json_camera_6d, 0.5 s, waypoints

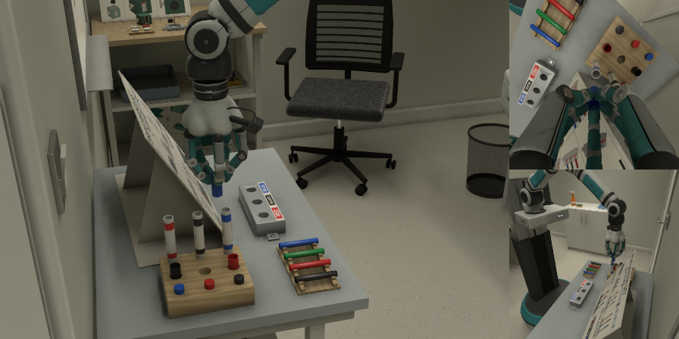R -69 8 1166, 3 90 44, -100 -1 9, 14, tips 0 -15 147, 15 -5 146, 9 13 147, -9 12 146, -14 -5 146. Base. Camera 714, -3 -90 -44
{"arm": {"position": [-0.069, 0.008, 1.166], "rotation": [-0.084, 0.439, -0.895, -0.996, -0.011, 0.088], "gripper": 0.014, "thumb": [0.000, -0.015, 0.147], "index": [0.015, -0.005, 0.146], "middle": [0.009, 0.013, 0.147], "ring": [-0.009, 0.012, 0.146], "little": [-0.014, -0.005, 0.146]}, "base": [0.000, 0.000, 0.000]}

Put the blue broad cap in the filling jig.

{"arm": {"position": [-0.038, -0.014, 1.287], "rotation": [-0.084, 0.443, -0.893, -0.996, -0.008, 0.090], "gripper": 0.000, "thumb": [0.000, -0.006, 0.142], "index": [0.004, 0.000, 0.139], "middle": [0.002, 0.002, 0.140], "ring": [-0.002, 0.002, 0.140], "little": [-0.003, -0.002, 0.140]}, "base": [0.000, 0.000, 0.000]}
